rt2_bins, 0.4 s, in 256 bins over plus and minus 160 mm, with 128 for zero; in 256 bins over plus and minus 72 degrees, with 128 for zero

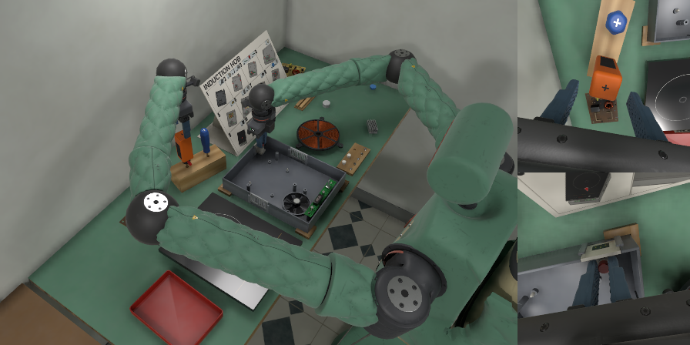R 779 -160 68, 0 0 -100, 11 -99 0, 14. L 898 99 253, 0 0 -100, -98 21 0, 64. Base. Camera 1 787 1289, 42 -51 -75, -76 -64 0

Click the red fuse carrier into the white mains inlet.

0 128 128 121 128 128 128 255 128 128 128 128 128 128 107 128 128 128
